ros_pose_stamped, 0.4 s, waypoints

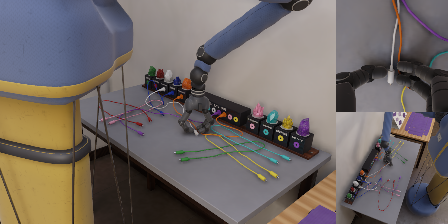R 525 -315 6, 0 0 -100, 54 -84 0, 17, tips 0 -20 158, 15 19 160, -15 20 160. Base. Camera -837 -649 723, 86 30 -41, 34 -94 2
pose: {position: {x: 0.5253, y: -0.3150, z: 0.0062}, orientation: {x: -0.959, y: -0.282, z: 0.000, w: 0.000}}
gripper: {position: 0.0174}
thumb: {thumb_x: 0.0000, thumb_y: -0.0204, thumb_z: 0.1584}
index: {index_x: 0.0152, index_y: 0.0191, index_z: 0.1599}
middle: {middle_x: -0.0152, middle_y: 0.0198, middle_z: 0.1599}
base: {forward: 0.0000, left: 0.0000, turn_left: 0.000}

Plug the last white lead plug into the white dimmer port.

pose: {position: {x: 0.5246, y: -0.3143, z: 0.0039}, orientation: {x: -0.959, y: -0.282, z: -0.002, w: 0.001}}
gripper: {position: 0.0076}
thumb: {thumb_x: 0.0000, thumb_y: -0.0142, thumb_z: 0.1583}
index: {index_x: 0.0152, index_y: 0.0187, index_z: 0.1602}
middle: {middle_x: -0.0152, middle_y: 0.0119, middle_z: 0.1598}
